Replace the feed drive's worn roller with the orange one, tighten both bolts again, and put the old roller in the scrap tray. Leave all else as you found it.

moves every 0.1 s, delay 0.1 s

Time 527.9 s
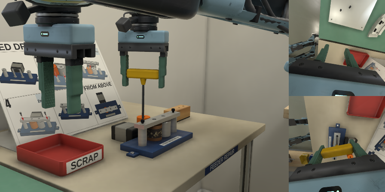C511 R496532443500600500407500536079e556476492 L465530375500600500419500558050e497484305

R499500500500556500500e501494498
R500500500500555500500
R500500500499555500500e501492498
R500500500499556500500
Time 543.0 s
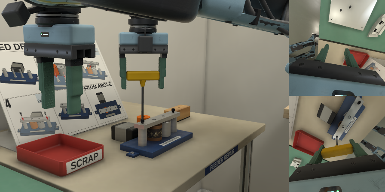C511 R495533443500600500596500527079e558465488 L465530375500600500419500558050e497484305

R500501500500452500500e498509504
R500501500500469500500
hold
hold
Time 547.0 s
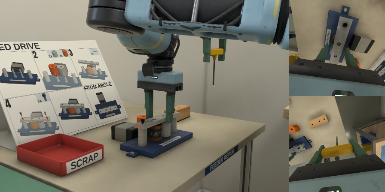C511 R553523525500600500568500573079e630470540 L507556458500600500418500557050e487487385

L501500500500500500460
L500500500500500500460
L500500500500501500460
L501500500500500500470
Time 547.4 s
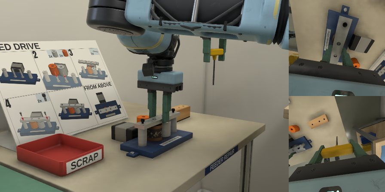C511 R553523525500600500568500573079e630470540 L507556458500600500418500557030e487487385

L500500500500500500500
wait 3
L500493500
L500488500
L501489500
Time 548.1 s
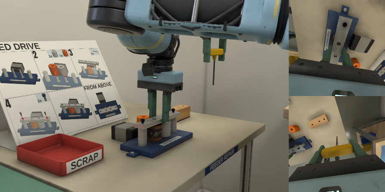C511 R553523525500600500568500573079e630471540 L507556458500600500418500558029e487486385

hold
L500499500
hold
hold
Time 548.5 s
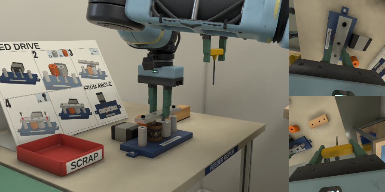C511 R553523525500600500568500573079e630470540 L507553458500600500418500558029e487485385

hold
L506492495
L514485490
L526489481
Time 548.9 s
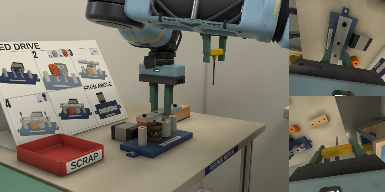C511 R553523525500600500568500573079e630471540 L508551457500600500418500558029e487484384

L536500474e498494492
L540510471e498497493
L537517473e499503498
L526527481e499513502
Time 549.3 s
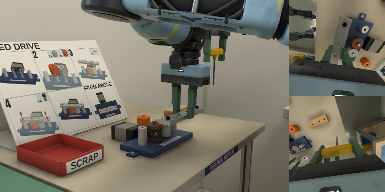C511 R553523525500600500568500573079e630470540 L523552447499600500418499558029e486482381

L515534490e499518504
L506530496
L502523499
L500512500
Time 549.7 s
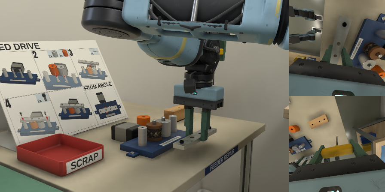C511 R553523525500600500568500573079e630470540 L529564443500600500418500558029e486488382

hold
hold
L500505500
L500510500
L500512500
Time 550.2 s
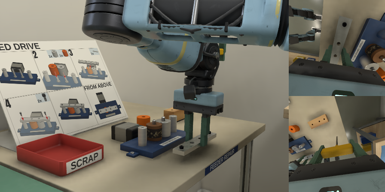C511 R553523525500600500568500573079e630470540 L529567443500600500418500558029e486490382

L500510500
L500507500
L500504500500500500521
L500502500
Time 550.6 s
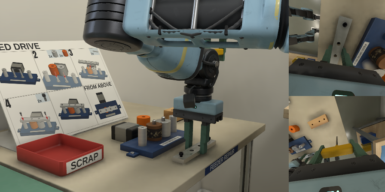C511 R553523525500600500568500573079e630470540 L529572443500600500418500558029e486493383

hold
hold
hold
hold
L501489499
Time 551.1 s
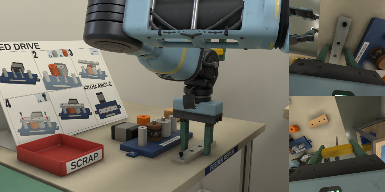C511 R553523525500600500568500573079e630470540 L529572443500600500418500558050e486493383

L501476499
L500463500
L498457501500500500510e500473494
L489458505e501474494
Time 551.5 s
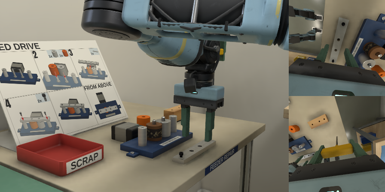C511 R553523525500600500568500573079e630470540 L529560443500600500418500558050e486488381

L480466509e500480492
L468481514
L461493518
L461500518
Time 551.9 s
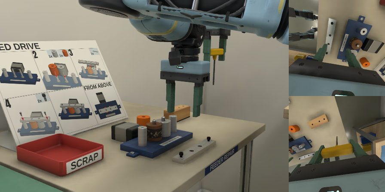C511 R553523525500600500568500573079e630470540 L519549447500600500418500558060e486480379

L465501516
L473501512
L481500508
L490500505
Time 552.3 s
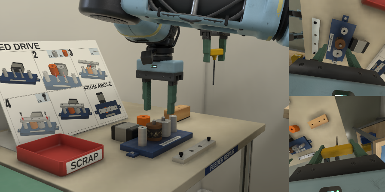C511 R553523525500600500568500573079e630470540 L506549453500600500418501558060e485482379

hold
hold
hold
L499511500
L499521500
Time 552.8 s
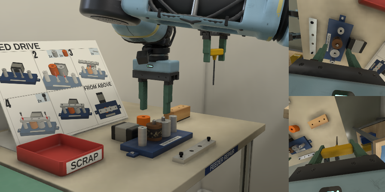C511 R553523525500600500568500573079e630470540 L504549454500600500418500558060e485483380

L499526500
L500524501
L500521501
L500518500
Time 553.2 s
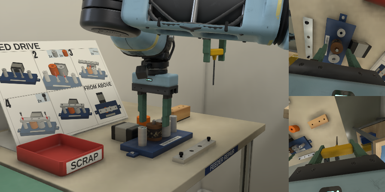C511 R553523525500600500568500573079e630470540 L503557454500600500418500558060e485488380

L500510500
hold
L500500500
L500500500500501500460
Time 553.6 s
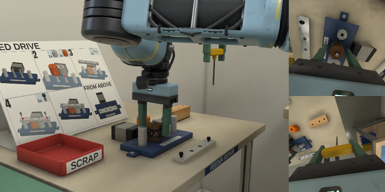C511 R553523525500600500568500573079e630470540 L503563454500600500418500558060e485491381

L500500500500500500460
L500500500500500500460
L500500500500500500460
hold
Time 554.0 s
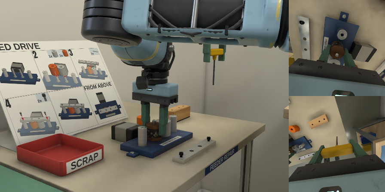C511 R553523525500600500568500573079e630470540 L503563454500600500419500558040e485491381

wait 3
L500488500
L500475500e500484497
L500466500e501479498
L499466499e501481497
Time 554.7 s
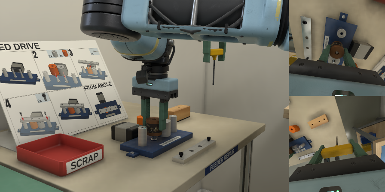C511 R553523525500600500568500573079e630470540 L503558454500600500419500558040e485488380

L491470495e499485491
L480477490e497488485
L466488483
L457496479
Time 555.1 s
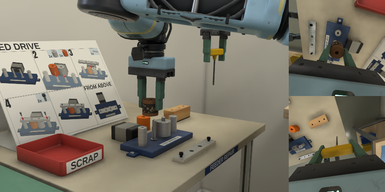C511 R553523525500600500568500573079e630470540 L499546452500600500419500558040e485481377

L453501476
L452501476
L452501477
L452501477
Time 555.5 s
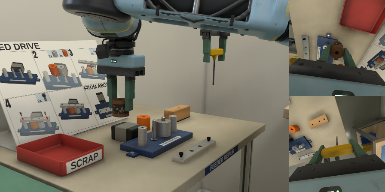C511 R553523525500600500568500573079e630470540 L480545442500600500419500558040e482482365

L452502476
L454503477
L460509480
L468516485
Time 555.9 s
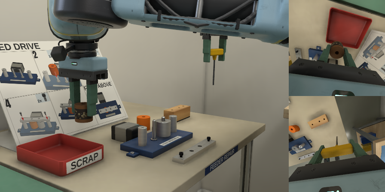C511 R553523525500600500568500573079e630470540 L460546432501600500419500558040e481485358

L481521491e499507500
L492519497
L499511500
hold
